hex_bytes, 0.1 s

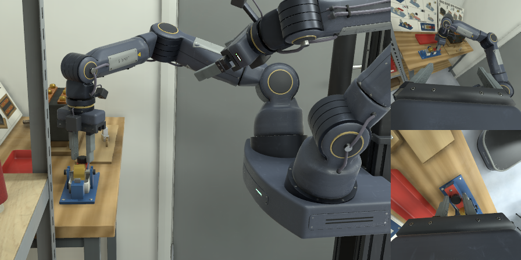R -267 483 1272, 0 100 0, 93 0 -36, 33. L 51 197 1098, -60 45 66, 53 -40 75, 110. Base. Camera 551, 1 30 95, 100 -3 0

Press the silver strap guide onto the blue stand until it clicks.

8077FC7D18087F67F3A56800800800800800800000800800800
